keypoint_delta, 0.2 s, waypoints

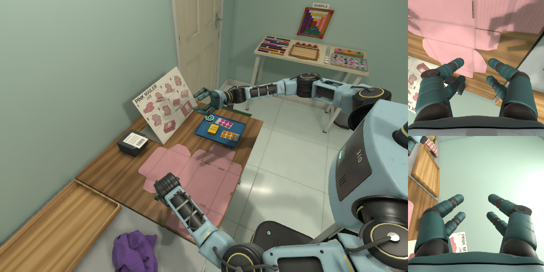R -22 513 678, -85 -16 -50, 5 -97 22, 41, tips 19 -28 131, 19 28 131, -19 28 131, -19 -29 131. L -151 754 411, -18 88 44, -41 34 -84, 40, tips 19 28 131, 19 -28 131, -19 -28 131, -19 28 131. Base. Camera 1636, 0 72 69, 100 0 0

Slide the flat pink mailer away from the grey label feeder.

R461563481483577597457575579t500500500i500500500m500500500 L500500499499501497503498505t500500500i500499500m500499500r500501499 B500500500
